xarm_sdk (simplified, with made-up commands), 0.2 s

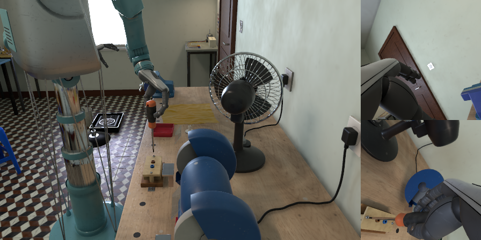R 118 -543 211, -43 -19 -88, 41 -91 -1, 22, tips 15 28 124, 21 64 125, 4 66 125. L 365 306 223, 71 -22 -67, -70 -10 -71, 96, tips 15 12 123, 21 -106 124, 4 -106 125. Base. Camera -335 -1312 577, 54 74 -41, 80 -60 -2
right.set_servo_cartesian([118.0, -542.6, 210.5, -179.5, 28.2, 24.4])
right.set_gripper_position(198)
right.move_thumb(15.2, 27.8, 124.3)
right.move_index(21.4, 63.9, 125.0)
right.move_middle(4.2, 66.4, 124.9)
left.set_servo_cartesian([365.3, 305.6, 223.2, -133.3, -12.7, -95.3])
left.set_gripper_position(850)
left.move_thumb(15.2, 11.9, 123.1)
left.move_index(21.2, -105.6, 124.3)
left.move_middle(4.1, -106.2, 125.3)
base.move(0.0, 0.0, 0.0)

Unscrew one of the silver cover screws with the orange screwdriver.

right.set_servo_cartesian([118.9, -546.3, 210.9, -180.1, 28.1, 0.5])
right.set_gripper_position(63)
right.move_thumb(17.5, 47.2, 118.2)
right.move_index(19.8, 50.4, 120.9)
right.move_middle(4.4, 60.7, 123.0)
left.set_servo_cartesian([365.2, 305.4, 223.4, -133.3, -12.7, -95.3])
base.move(-0.1, -0.2, 0.0)
